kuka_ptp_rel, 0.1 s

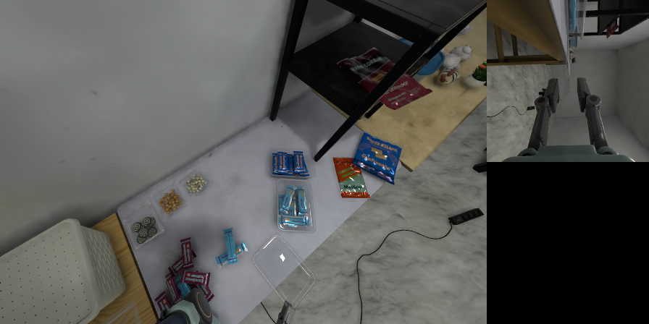R joints 87 -2 76 84 -110 -17, 228 -216 5, 92 39 0, 0 0 100, 28. Torso joints 188. Base. Camera 235 49 698, 25 34 -91, 81 -59 0

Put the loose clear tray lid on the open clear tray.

PTP_REL {A1 0.00, A2 -0.06, A3 0.10, A4 -0.02, A5 0.03, A6 0.04}
GRIP(7.6)
